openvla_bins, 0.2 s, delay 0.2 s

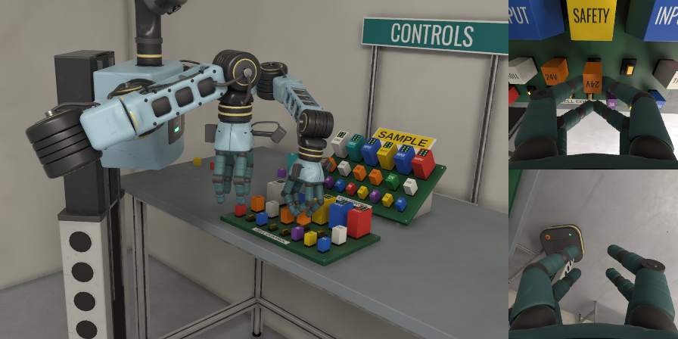R -37 41 979, -3 96 28, -16 28 -95, 36, tips 18 -26 131, 19 26 131, -19 26 131, -19 -26 131. L 113 103 1326, -16 96 22, 68 27 -68, 15, tips 18 15 129, 19 -16 130, -19 -4 126, -19 5 126. Base. Camera 541, 2 -96 -28

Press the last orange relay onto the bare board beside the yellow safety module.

128 128 128 128 128 128 81 128 128 128 128 128 128 128 128 128 128 128 128 128 137 130 128 128 128 0 128 128 128 128 128 128 128 128 128 128 128 128 128 128 128
